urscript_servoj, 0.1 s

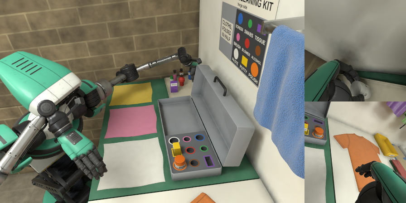R joints 122 40 -58 121 -103 112 -108, 488 -92 173, 0 0 -100, 100 0 0, 96, tips 15 -12 123, 21 106 124, 4 106 125, -13 107 122, -28 104 102. L joints 126 89 -85 62 53 -82 49, 457 785 58, 1 0 -100, -19 -98 0, 29, tips 15 -24 125, 24 -67 125, 7 -67 126, -10 -40 61, -21 -39 55. Torso joints 67. Base. Camera 967 -340 707, -52 66 -55, 82 56 -10
servoj([2.1265, 0.7022, -1.0077, 2.1099, -1.7927, 1.9489, -1.8838]) # right
rq_move(0) # right
set_thumb([0.015, -0.012, 0.123]) # right
set_index([0.021, 0.106, 0.124]) # right
set_middle([0.004, 0.106, 0.125]) # right
set_ring([-0.013, 0.107, 0.122]) # right
set_little([-0.028, 0.104, 0.102]) # right
servoj([2.2072, 1.5499, -1.4768, 1.0879, 0.9275, -1.4328, 0.8578]) # left
rq_move(179) # left
set_thumb([0.015, -0.024, 0.125]) # left
set_index([0.024, -0.067, 0.125]) # left
set_middle([0.007, -0.067, 0.126]) # left
set_ring([-0.010, -0.040, 0.061]) # left
set_little([-0.021, -0.039, 0.055]) # left
set_torso([0.067])
set_base([0.000, 0.000, 0.0000])

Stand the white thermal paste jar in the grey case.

servoj([2.2113, 1.5459, -1.4716, 1.0850, 0.9234, -1.4399, 0.8537]) # left
rq_move(219) # left
set_thumb([0.016, -0.033, 0.123]) # left
set_index([0.023, -0.063, 0.124]) # left
set_middle([0.006, -0.062, 0.124]) # left
set_ring([-0.010, -0.041, 0.058]) # left
set_little([-0.020, -0.039, 0.054]) # left
set_base([0.000, 0.000, -0.0001])
